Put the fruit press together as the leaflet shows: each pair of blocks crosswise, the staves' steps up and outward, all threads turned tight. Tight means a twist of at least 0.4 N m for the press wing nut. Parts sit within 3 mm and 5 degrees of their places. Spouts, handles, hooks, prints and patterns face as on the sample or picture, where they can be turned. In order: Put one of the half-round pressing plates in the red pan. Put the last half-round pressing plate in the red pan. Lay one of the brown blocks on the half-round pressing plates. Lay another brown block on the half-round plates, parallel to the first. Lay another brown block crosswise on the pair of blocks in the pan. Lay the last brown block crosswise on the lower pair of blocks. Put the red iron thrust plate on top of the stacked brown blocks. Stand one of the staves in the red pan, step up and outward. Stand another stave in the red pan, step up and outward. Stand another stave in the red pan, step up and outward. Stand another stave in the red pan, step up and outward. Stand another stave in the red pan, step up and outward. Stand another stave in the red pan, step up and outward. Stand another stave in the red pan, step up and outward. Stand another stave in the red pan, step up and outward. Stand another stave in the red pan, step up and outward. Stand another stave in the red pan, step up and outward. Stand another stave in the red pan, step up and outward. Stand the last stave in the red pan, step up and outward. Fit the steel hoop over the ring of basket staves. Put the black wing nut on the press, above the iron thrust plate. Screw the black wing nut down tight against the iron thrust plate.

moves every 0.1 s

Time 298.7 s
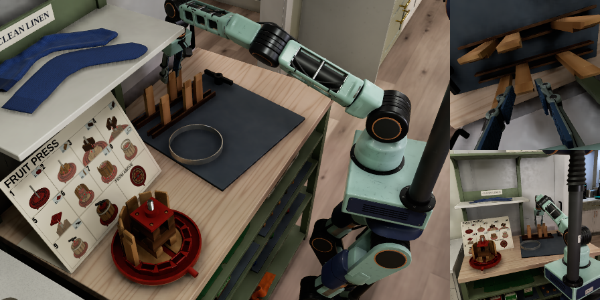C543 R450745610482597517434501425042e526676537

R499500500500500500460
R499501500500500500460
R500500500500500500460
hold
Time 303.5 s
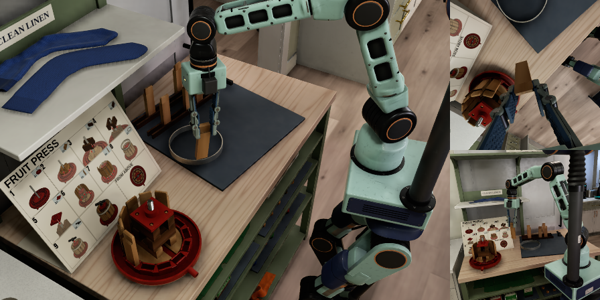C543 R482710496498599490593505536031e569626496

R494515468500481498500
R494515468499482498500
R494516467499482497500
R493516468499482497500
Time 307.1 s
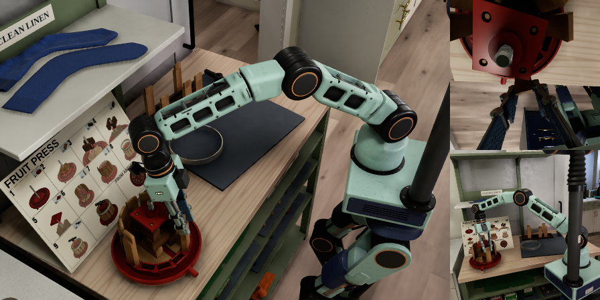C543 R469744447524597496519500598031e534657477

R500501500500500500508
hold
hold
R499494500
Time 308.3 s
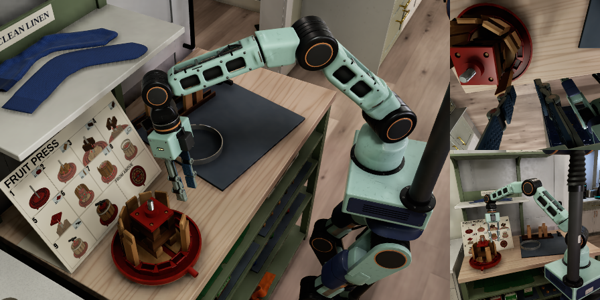C543 R470730464517598488544504590039e543644487

R507497541498518502500
R507499541498518502500
R506501541498519502500
R506502541498518501500
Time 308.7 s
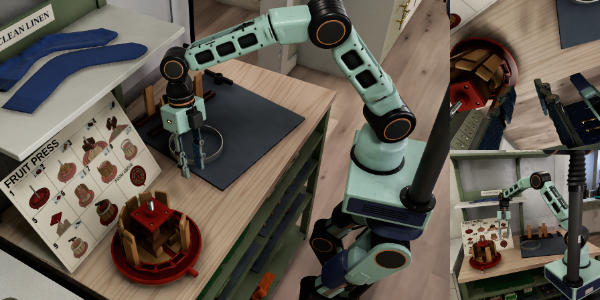C543 R474730484508598479570510571039e551636496

R506503541498518501500
R505505541497518502481
R505505541497518502500
R504505541497518501500e506496511
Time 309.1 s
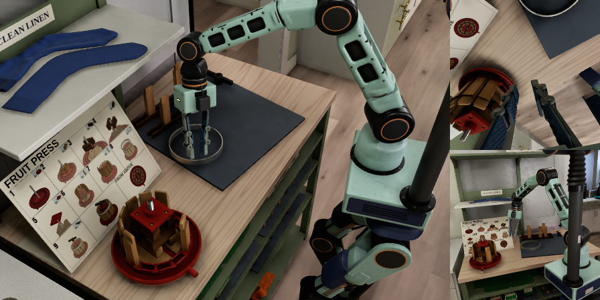C543 R477732503498596473586515548022e557632503

R502506541496518501500e503498510
R501506541496518501500
R500506542496518500500
R498505541496518500500
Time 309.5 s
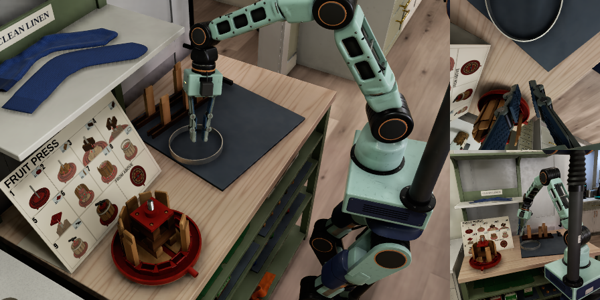C543 R477735521489594469596518522020e557631509

R495505541496518500500
R493505540496518500500
R491504540496517499500
R488503540495517499500
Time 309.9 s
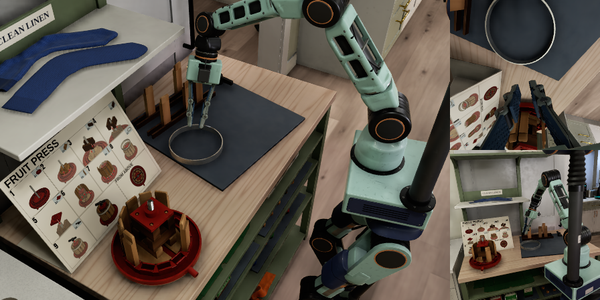C543 R474736539481592466598518494020e554634516

R485503540495518499500
R483502539495518498500
R481501538495518498500
R477501539495518498500e480522517
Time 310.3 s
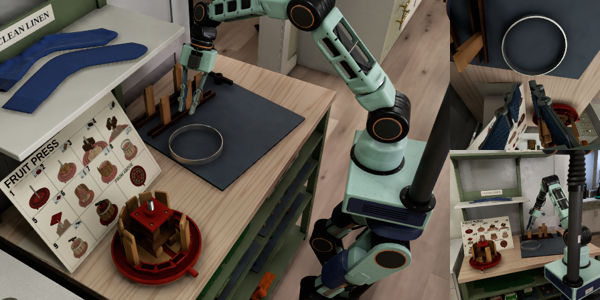C543 R468737554475590465594514469020e547642525

R475500538495518497500e479526518
R472500537495518496500
R472500537495518497500
R473500533496516497500
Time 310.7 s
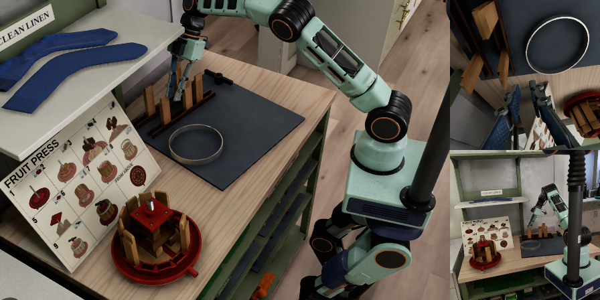C543 R455737573471589465581504442020e538655535

R477500527496513498500
R484499517497509499500
R493500508
R498499501
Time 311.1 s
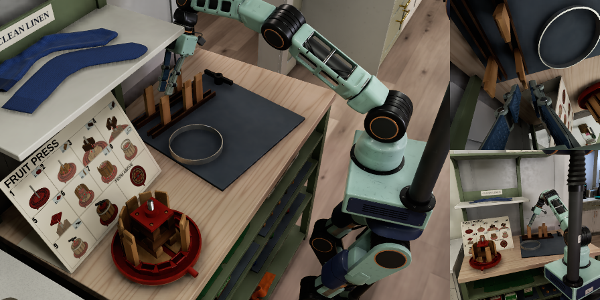C543 R450737579469588465575500434020e534666543

hold
hold
R497507497
R495513494501499500500
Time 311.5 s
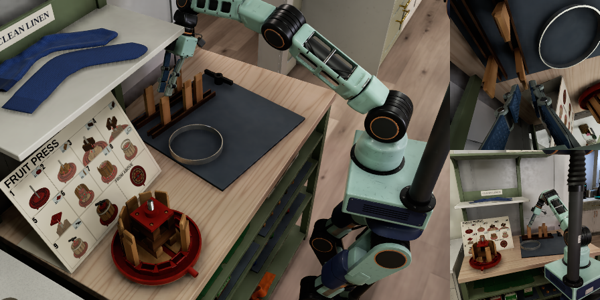C543 R449739578469588466575501434020e534665542

R494516493
R494515494
R497509496
R499503498
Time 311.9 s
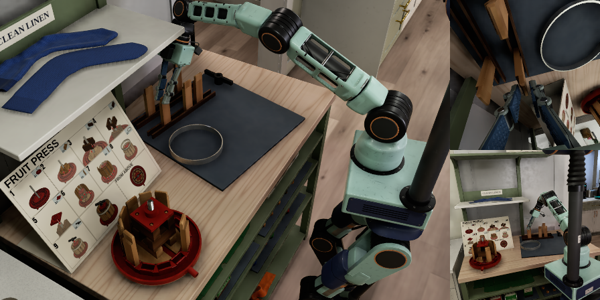C543 R447744576469589466575501434020e532667541

hold
R500500500500500500480
hold
hold
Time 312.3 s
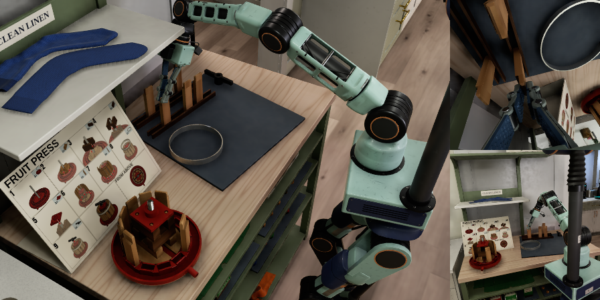C543 R447744576469589466575501434008e532667541

hold
hold
hold
R500498500
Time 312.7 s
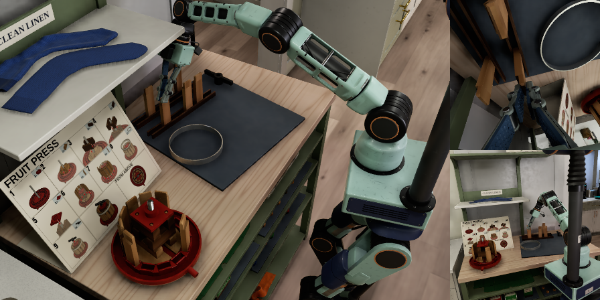C543 R447744576469589466575501434007e532667541

R500490500
R501481500
R507480494500504500500
R513483487499508500500
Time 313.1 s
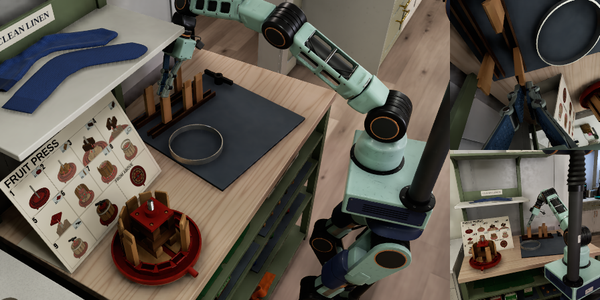C543 R449737574467588467572501431007e534663539

R521485476499512500500e519455466
R526487469500516499500
R527491463500518498500
R525495461499518498500
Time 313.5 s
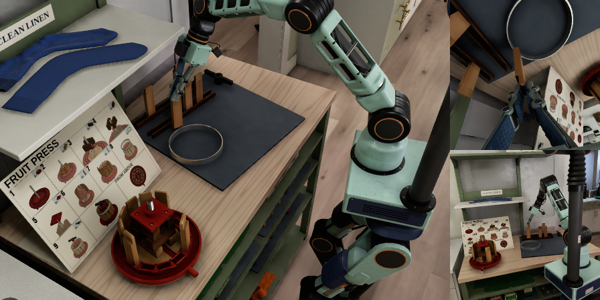C543 R458732562460588474556501417007e545642523

R521497459499518498500
R518497457499518497500
R514498456500518497500
R510498454500518497500
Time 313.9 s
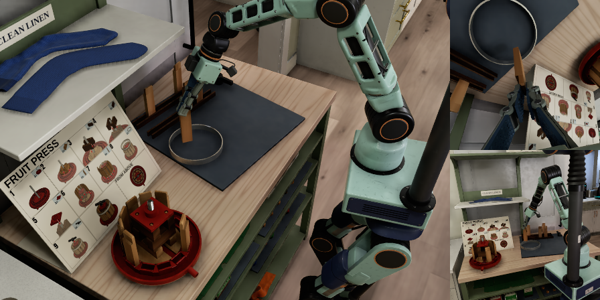C543 R466730541456589487527499404007e560630508

R507498453500518497500
R505498452500518497500e521492470
R503499452500519498500e517496469
R502499450500519498500
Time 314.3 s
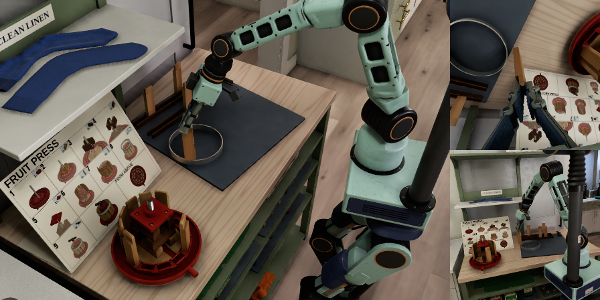C543 R468730520456590500499499400007e570626495

R501500450500518498500
R499501450501519499500
R498502450501519500500
R497503449501519501500e503516448
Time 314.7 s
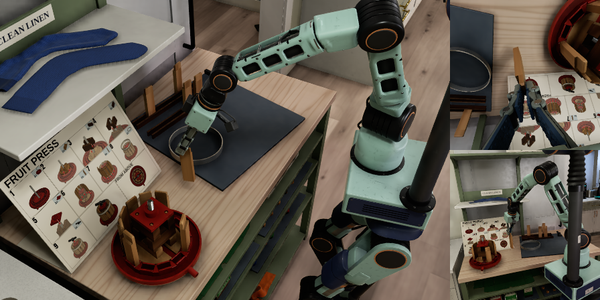C543 R467730498459590513472500404007e573628478

R497504451501519501500e502522444
R496505450501519501500e502527445
R494506451501519502500
R492506454501518503500
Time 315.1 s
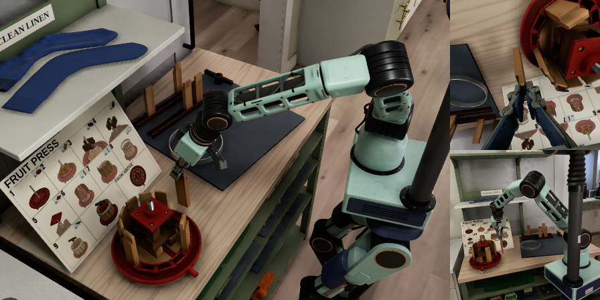C543 R464732477462589526445501416007e573639454

R492505461501515503500
R493504470501511502500
R496503484500506501500
hold
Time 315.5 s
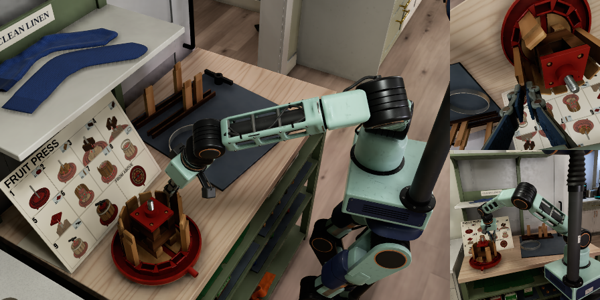C543 R461733466464587533434501425007e572650442

hold
hold
hold
R500502500
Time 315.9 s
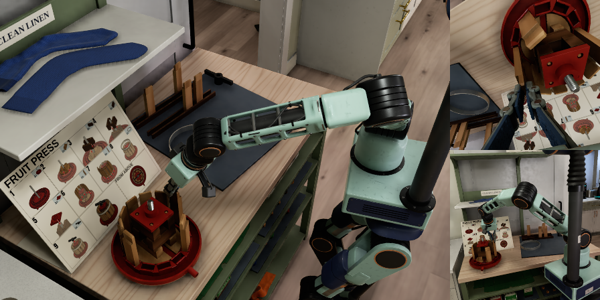C543 R461733466464588532434500425007e572650443

R500504501
R500505501
R500505500
R500505500
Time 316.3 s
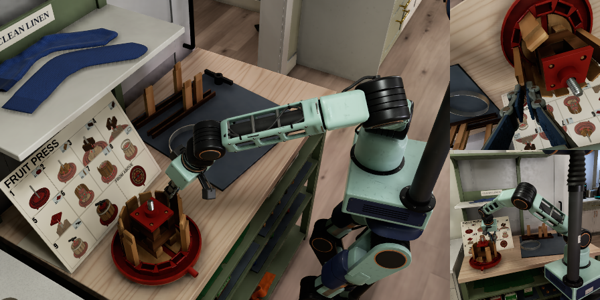C543 R461735466464588532434500425007e571651442

R500505500
R500505500
R500505500
R500505500
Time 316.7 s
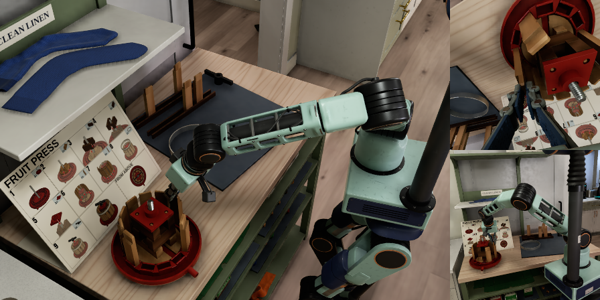C543 R461737466464588532434500425007e571651442

R500505501
R500505501
R500505500
R500504500
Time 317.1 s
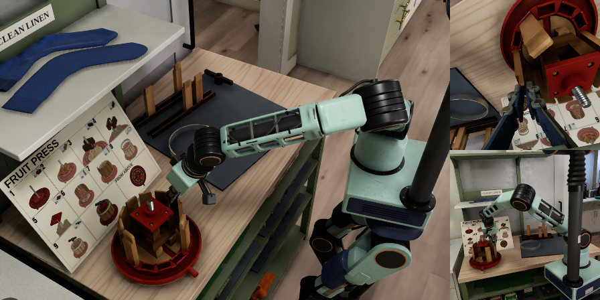C543 R461740466464588532434500425007e570652442

R500504500
hold
hold
R501502500500500500510
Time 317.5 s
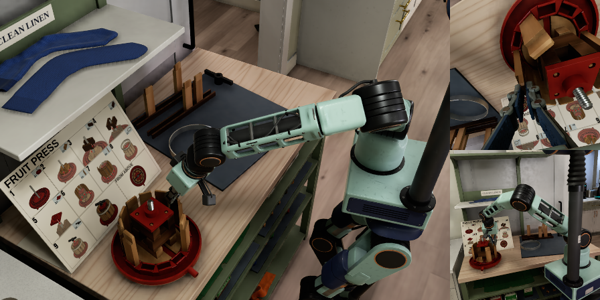C543 R461740466463587532434500425007e570652441

R501502500500500500507
hold
hold
R500498500
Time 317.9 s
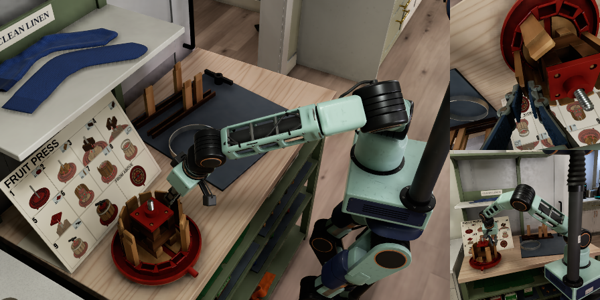C543 R461741466464587532434500425014e570652441

R499489500
R499480501500501500500
R498481506498504501500
R496487512495508503500
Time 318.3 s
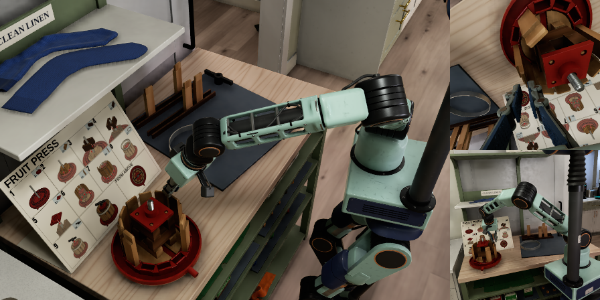C543 R461734468464588531431497428014e571650443

R494490518493512504500
R494490522492515505500e495498505
R494491522492516505500
R495493522492516505500
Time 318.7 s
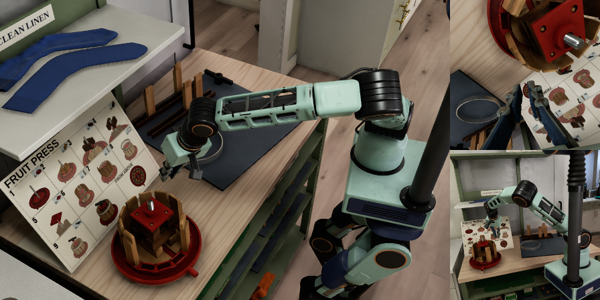C543 R458730477464589529418484446014e569649446

R495495523492516505500
R495496524492516505500
R495497524492516506500
R495498524492516506500
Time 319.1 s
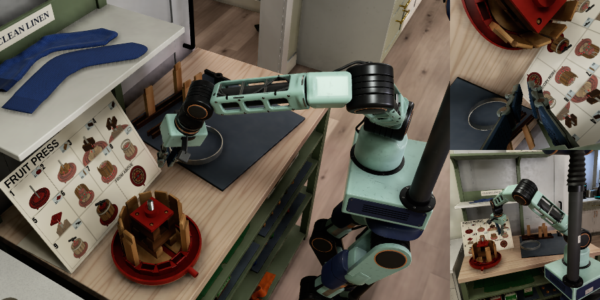C543 R456728488463589527409471470014e566647449

R495498524493515506500
R495499523493515505500
R496500523492516505500
R496501524492516506500
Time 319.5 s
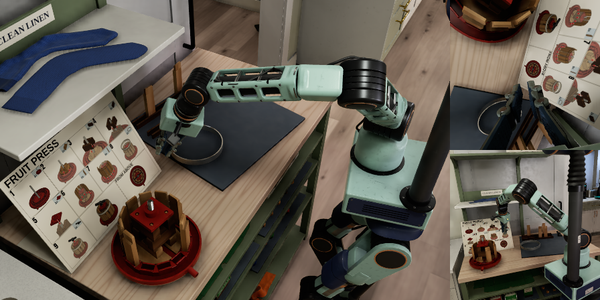C543 R454728499462589525408461497014e563647452

R496502525493516506500
R496502524493516506500
R496502524493515506500
R496502525492515506525
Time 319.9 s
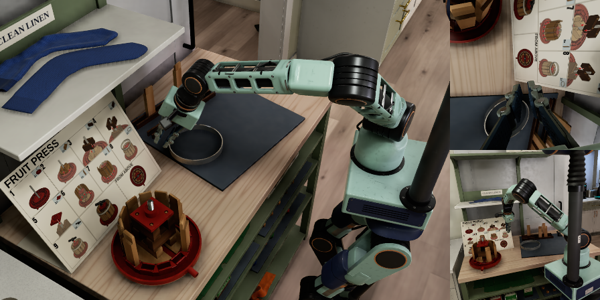C543 R453729510459588525414454523014e559647455

R496503525492516506500e490502505
R496504525492516506500e490504504
R496504524493515506500e490502507
R496503525493515506500e491501509
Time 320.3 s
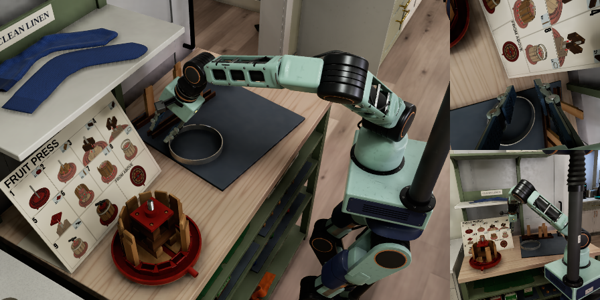C543 R451730521457587524428451548039e555648458

R496503525492516507500e490502509
R495504525492516507500
R495504525493515506500
R495504525493515506500
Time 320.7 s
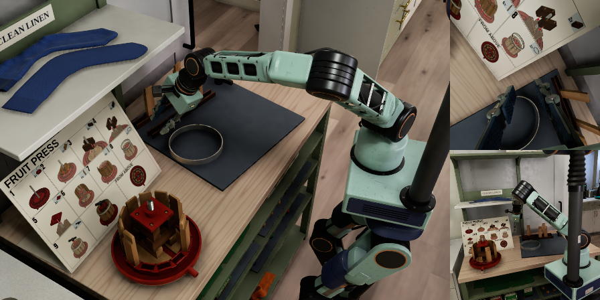C543 R450732532454585525447451569039e550649463

R496503525493516507500
R496503525492516507500
R495503524492515507500
R495503525493515507500
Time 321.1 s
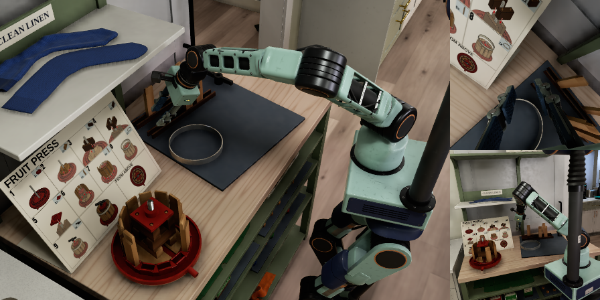C543 R448733543451583526470456585039e545650468

R495502525493515507500
R495502525493516507500
R495503524493516507500
R495503524493515508500
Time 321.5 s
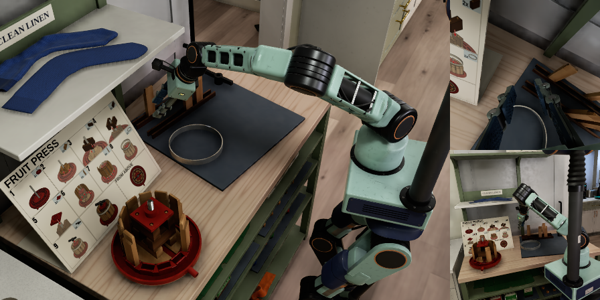C543 R446734554448581529496464593039e540652472

R495501525493515508500
R495501525494515508500e489508507
R494502523494516508500
R494502524494516508500
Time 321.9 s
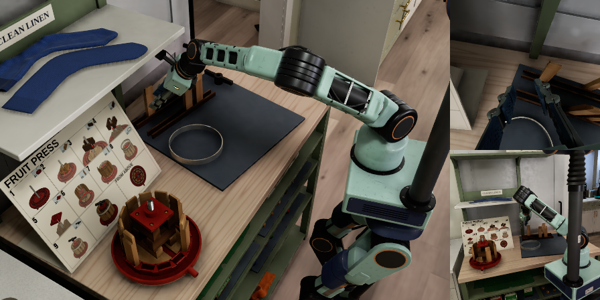C543 R444735565446577534523475594039e536655476

R495502525495515509500
R494502523495515510500
R494503522496515510500
R493503522496515510500
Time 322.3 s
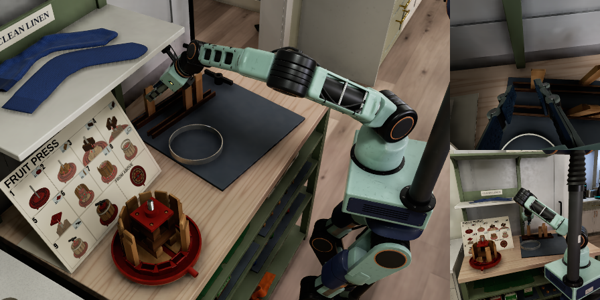C543 R441736575444571542547486587039e532659480

R493503522497515510500
R493503522498515510500e490515501
R494504518498512509500e492514500
R495503513499509508500e494509501
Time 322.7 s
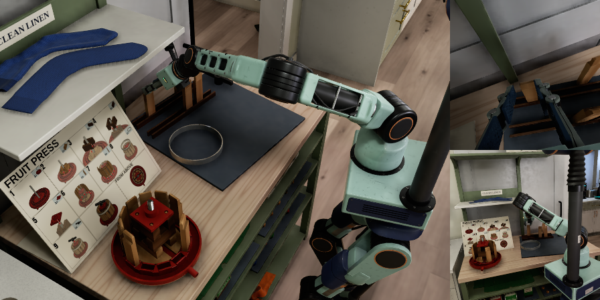C543 R438738584443565550565498576039e528664481

R498501507500505505500e498504500
Re500501500
hold
hold
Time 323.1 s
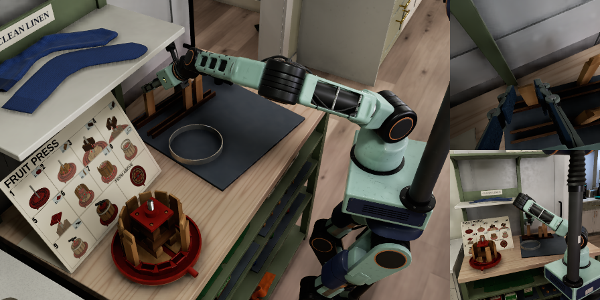C543 R438738585443563552567499574039e527665481

R496505503
R492509507500500499500
R490511509
R492509507
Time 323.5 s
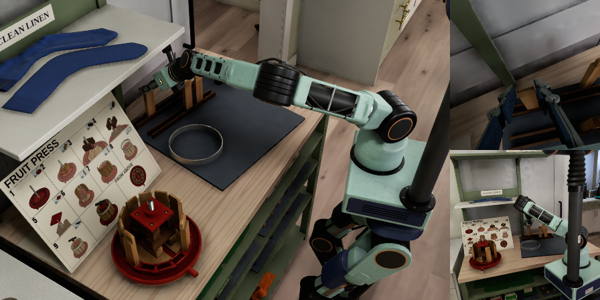C543 R435742588443564552567498574039e525669484

R496505504
R498501501
hold
R500500500500500500461
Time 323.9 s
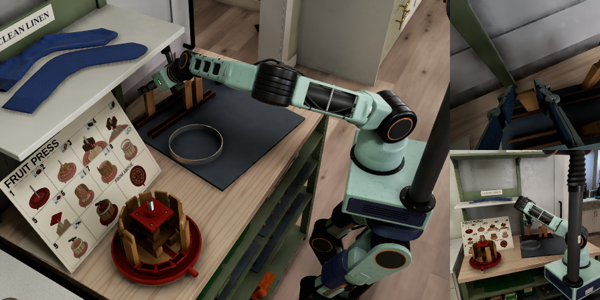C543 R434742589443564552567499574039e524670485

hold
hold
hold
hold
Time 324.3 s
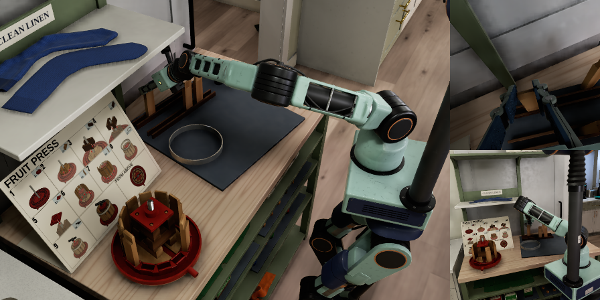C543 R434742589443564552567499574031e524670485

hold
R500498500
R500490500
R501483499
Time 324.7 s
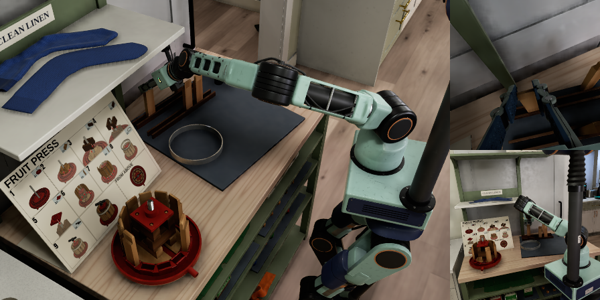C543 R434739589443564552567499574031e524669485

R504484493499497499500
R508489487498494498500
R515492477497490496500e515475497
R521494469496486495500e520471496
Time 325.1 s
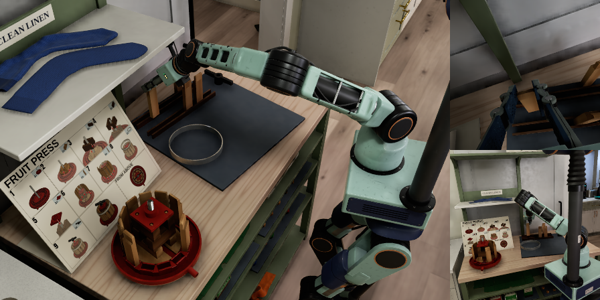C543 R439735581440568543558499582031e529661484

R523494464495483495500e523469498
R524496462495482495500
R524497460496482495500
R524499461497483495500
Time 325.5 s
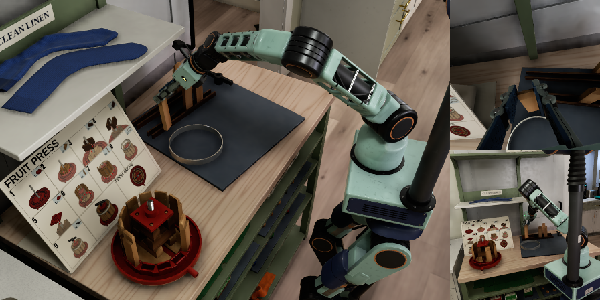C543 R449733564436574523535501594031e540648483

R523500460497482495500
R524500459496481496500e521481501
R523500458496481497500
R522500458497482497500
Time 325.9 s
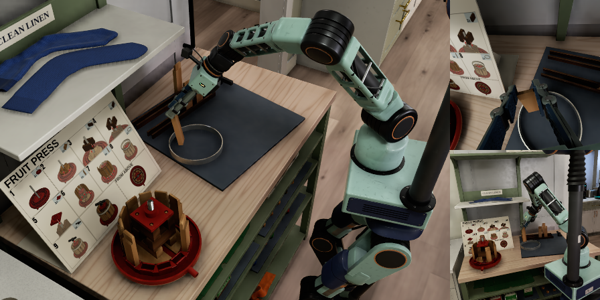C543 R459734546437578502508504600031e550639484

R522500457498482498500
R522501457498481498500
R521501456497481498500e517490503
R520500457497481499500e515492502
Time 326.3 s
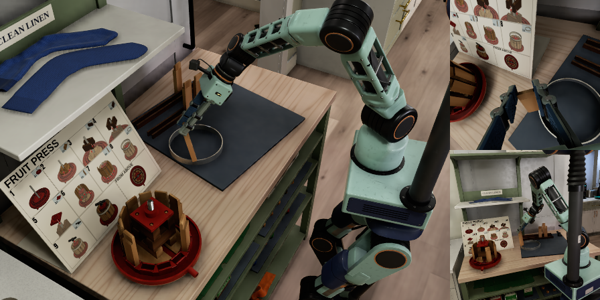C543 R467734529440579484484507598031e559632485

R520500456497481500500e514492503
R520499455497481500500e514492503
R518499456498481500500e512493502
R517498456498482500500e510495501
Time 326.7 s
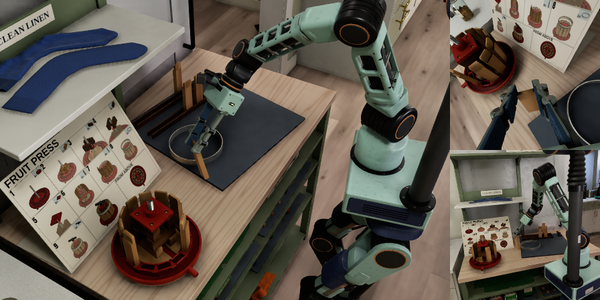C543 R476734507448577464454510588031e566629486

R516498455497482500500
R515498454497481501500
R513497456497481501500
R513497456497482501500
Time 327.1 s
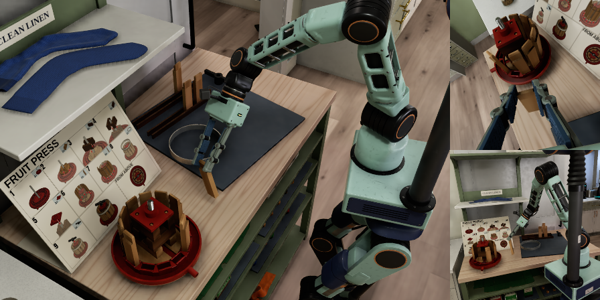C543 R482733487460575448431513571031e569627486

R511497456497482502500
R509497456497482502500e495505491
R506497457497481502500e491507488
R503497457497481502500e489508488
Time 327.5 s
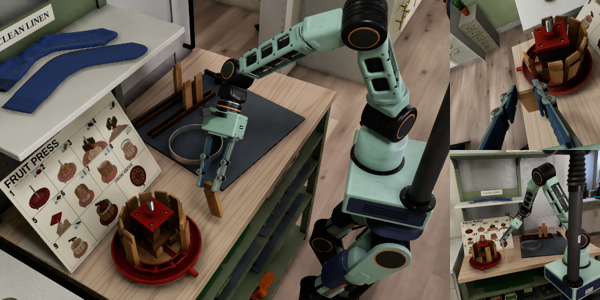C543 R485732468474572436413512548031e567629482

R500497460497482502500e486510489
R498498461497482502500e484512488
R493499463497482503500e480515487
R489500466497483503500e477517487
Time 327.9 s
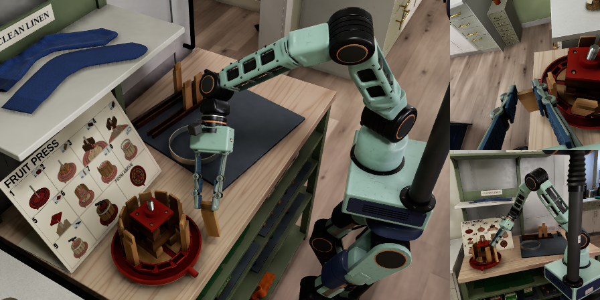C543 R482731451491569428403510522031e560634477

R485500469497483503500e473521488
R480501472497482503500
R475502476497483504500
R470503479497483504500
